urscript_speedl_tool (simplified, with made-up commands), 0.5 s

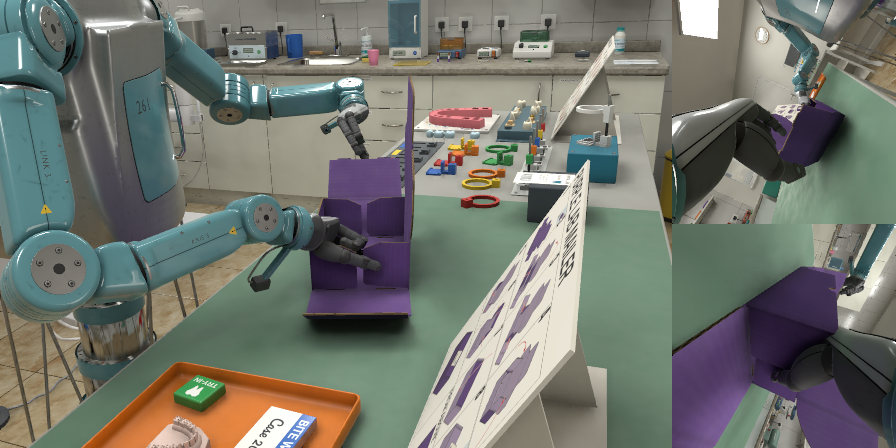R 39 413 951, 86 50 -8, 10 -1 99, 0, tips 16 39 124, 17 50 125, 7 45 63. L 38 334 1332, 29 74 -61, 27 55 79, 35, tips 15 -12 125, 15 -81 126, 6 -43 74. Base. Camera 1300, -2 34 94, 100 5 0

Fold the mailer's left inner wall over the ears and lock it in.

right: speedl(in_tool([0.000, 0.000, 0.000, 0.00, 0.00, 0.00]), a=5)
right: rq_move(255)
right: set_thumb([0.000, 0.000, 0.000])
right: set_index([0.000, 0.000, 0.000])
right: set_middle([0.000, 0.000, 0.000])
left: speedl(in_tool([0.019, 0.048, 0.021, 0.21, -0.04, 0.03]), a=5)
left: rq_move(162)
left: set_thumb([0.000, 0.000, 0.000])
left: set_index([0.000, 0.000, 0.000])
left: set_middle([0.000, 0.000, 0.000])
set_base([0.000, 0.000, 0.000])
